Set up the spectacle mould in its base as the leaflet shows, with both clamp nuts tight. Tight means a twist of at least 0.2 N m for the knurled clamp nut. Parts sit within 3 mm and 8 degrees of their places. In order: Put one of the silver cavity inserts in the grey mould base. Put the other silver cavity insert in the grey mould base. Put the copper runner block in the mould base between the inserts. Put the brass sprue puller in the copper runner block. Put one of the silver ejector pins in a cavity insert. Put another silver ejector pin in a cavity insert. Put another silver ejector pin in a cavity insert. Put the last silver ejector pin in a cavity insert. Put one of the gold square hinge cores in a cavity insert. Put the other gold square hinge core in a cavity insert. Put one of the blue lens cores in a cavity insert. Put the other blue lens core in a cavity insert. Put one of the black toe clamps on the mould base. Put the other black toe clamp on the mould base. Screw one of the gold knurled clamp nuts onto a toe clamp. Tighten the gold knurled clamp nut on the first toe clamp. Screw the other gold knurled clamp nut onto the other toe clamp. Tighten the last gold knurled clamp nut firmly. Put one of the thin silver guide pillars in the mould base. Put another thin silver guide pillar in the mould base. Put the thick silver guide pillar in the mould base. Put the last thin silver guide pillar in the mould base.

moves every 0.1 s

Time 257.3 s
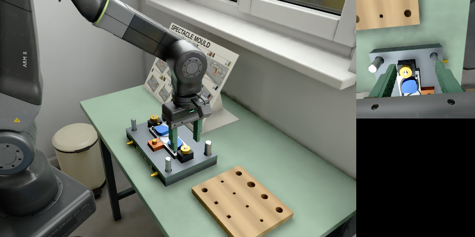C534 R510624406500600501415501448060e438505399

R533489503
R521493502
R509496501
hold
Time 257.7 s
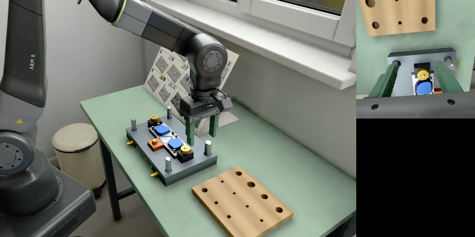C534 R518622407500600501415501448060e444508400

R499499500
hold
hold
hold
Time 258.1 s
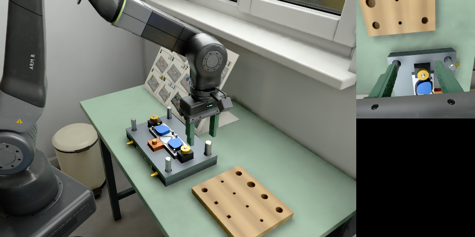C534 R518622407500600501415501448060e444508400

hold
hold
hold
hold
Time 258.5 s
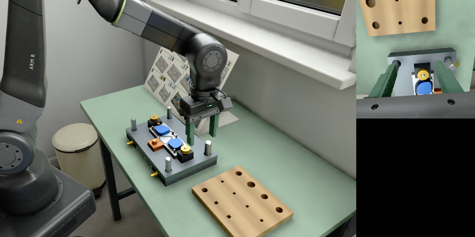C534 R518622407500600501415501448060e444508400

done
